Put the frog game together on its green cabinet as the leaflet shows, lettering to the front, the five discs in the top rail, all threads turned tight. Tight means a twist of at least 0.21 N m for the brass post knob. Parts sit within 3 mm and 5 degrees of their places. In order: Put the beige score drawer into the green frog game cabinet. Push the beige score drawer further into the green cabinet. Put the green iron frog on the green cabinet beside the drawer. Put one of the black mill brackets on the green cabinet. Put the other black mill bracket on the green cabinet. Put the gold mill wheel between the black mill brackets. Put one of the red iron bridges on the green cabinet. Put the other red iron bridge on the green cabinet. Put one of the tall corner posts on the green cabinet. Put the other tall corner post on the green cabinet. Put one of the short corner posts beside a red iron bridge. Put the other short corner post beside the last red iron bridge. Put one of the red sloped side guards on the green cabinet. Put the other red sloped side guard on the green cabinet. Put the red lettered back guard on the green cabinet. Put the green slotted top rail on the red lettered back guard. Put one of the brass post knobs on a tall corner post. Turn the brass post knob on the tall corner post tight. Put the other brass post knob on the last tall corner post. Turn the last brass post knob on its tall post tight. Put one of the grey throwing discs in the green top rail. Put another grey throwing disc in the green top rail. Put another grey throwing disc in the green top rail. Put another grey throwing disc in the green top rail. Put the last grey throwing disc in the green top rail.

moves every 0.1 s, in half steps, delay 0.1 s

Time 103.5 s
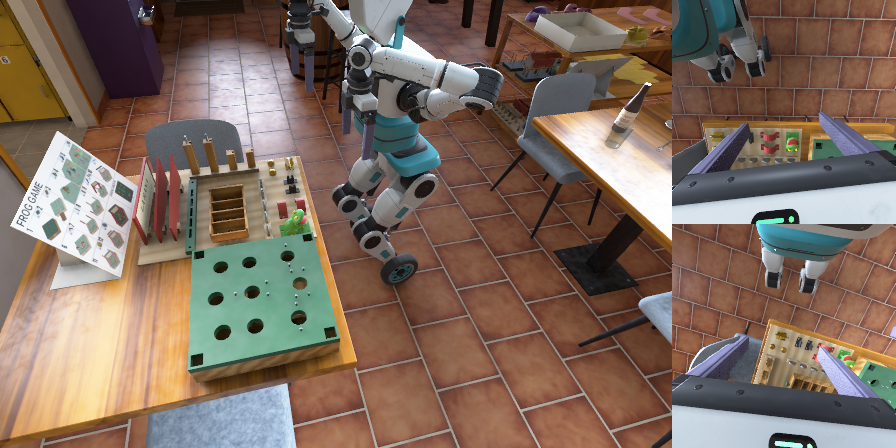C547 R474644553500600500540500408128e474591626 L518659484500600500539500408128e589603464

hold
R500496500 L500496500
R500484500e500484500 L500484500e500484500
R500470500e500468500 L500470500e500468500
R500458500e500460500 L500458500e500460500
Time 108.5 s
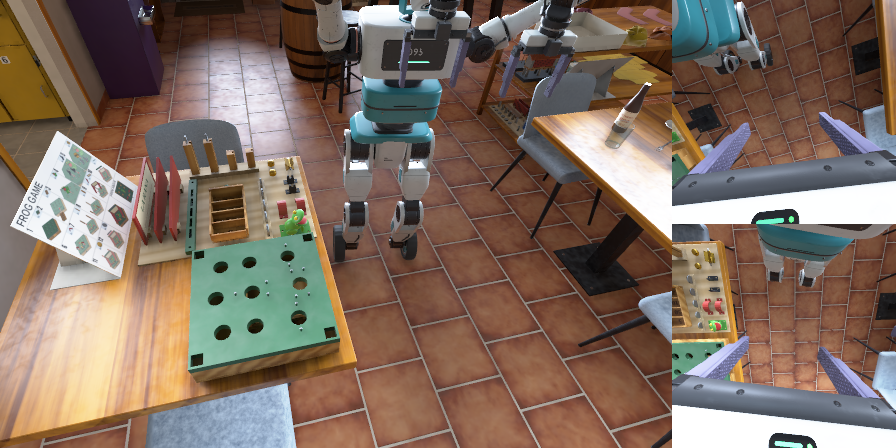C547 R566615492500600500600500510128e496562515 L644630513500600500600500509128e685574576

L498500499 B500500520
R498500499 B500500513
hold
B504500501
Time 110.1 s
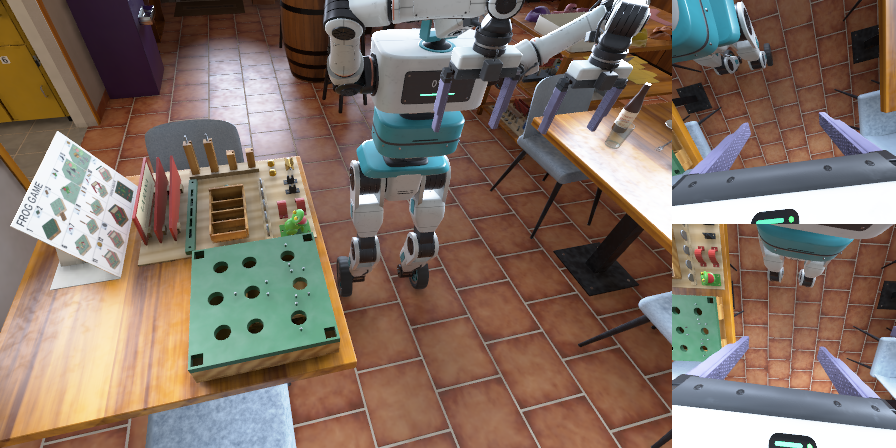C547 R578615433500600500599500514128e507562453 L656630458500600500599500514128e694574522

B567500500
B564500500
B560500500
B556500501
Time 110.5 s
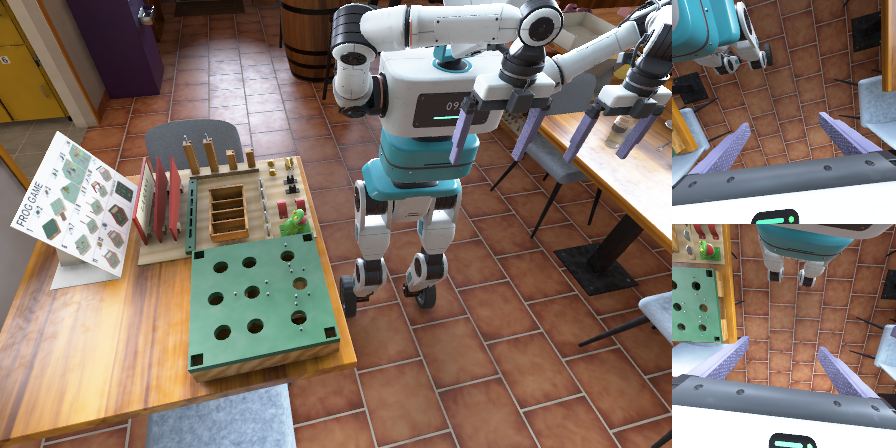C547 R582615404500600500599500514128e511562424 L660630429500600500599500514128e698573493

B551500501
L500500500 B545500500
B538500500
B530500500
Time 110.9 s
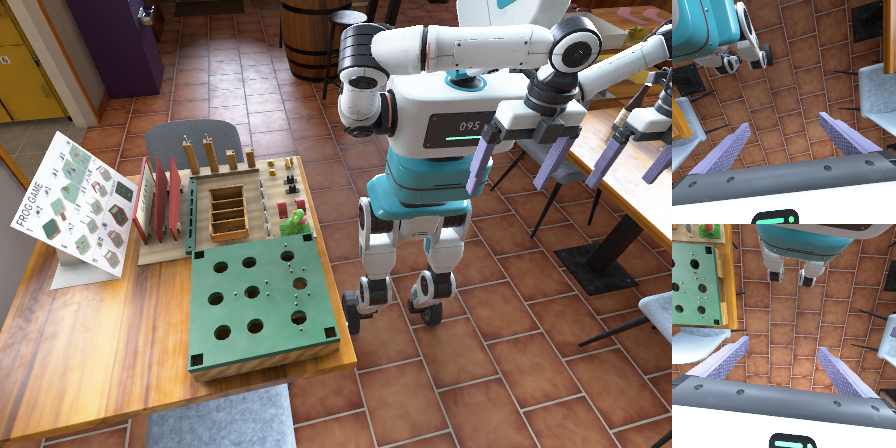C547 R585615384500600500599500514128e514562404 L663630408500600500599500514128e701573473

B521500500
B512500500
B504500499
B500500494
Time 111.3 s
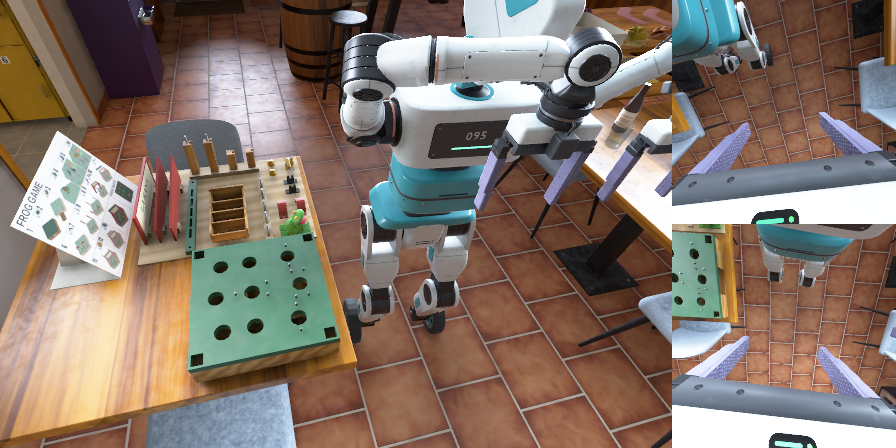C547 R586615378500600500599500514128e515562397 L664630402500600500599500514128e701573466

B500500486
B500500476
B500500467
R498500499 L498500499 B501500458
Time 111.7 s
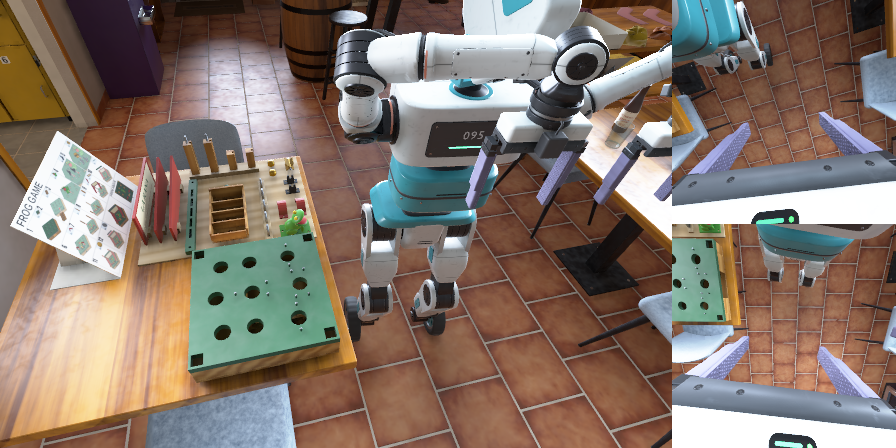C547 R580615378500600500600500507128e510562402 L659630397500600500600500507128e701573458

B501500450
R498500499 B500500443
L498500499 B500500436
B500500431
